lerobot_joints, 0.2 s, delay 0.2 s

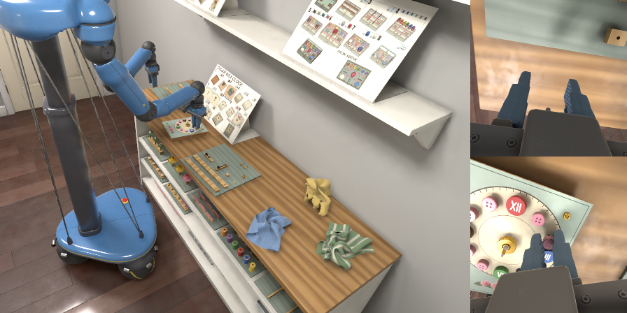R joints -31 22 76 0 -98 -8, 502 37 856, 0 0 -100, 62 -78 0, 15. L joints 45 1 113 1 -110 -31, 336 472 904, 6 4 -100, 25 -97 -3, 44. Torso joints 730. Base. Camera 117 -1449 1862, 31 73 -61, 94 -32 10
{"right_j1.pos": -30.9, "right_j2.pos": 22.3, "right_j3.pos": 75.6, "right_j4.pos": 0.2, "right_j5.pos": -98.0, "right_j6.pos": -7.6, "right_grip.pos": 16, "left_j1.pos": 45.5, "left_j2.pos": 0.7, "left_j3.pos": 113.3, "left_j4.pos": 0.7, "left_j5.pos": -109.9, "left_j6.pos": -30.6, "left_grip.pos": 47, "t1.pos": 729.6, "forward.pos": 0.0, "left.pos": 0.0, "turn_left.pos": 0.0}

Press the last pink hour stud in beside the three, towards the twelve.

{"right_j1.pos": -30.8, "right_j2.pos": 22.2, "right_j3.pos": 73.2, "right_j4.pos": 0.1, "right_j5.pos": -95.4, "right_j6.pos": -7.7, "right_grip.pos": 0, "left_j1.pos": 45.4, "left_j2.pos": 0.7, "left_j3.pos": 113.3, "left_j4.pos": 0.7, "left_j5.pos": -109.8, "left_j6.pos": -30.5, "left_grip.pos": 47, "t1.pos": 729.6, "forward.pos": 0.2, "left.pos": 0.1, "turn_left.pos": 0.0}
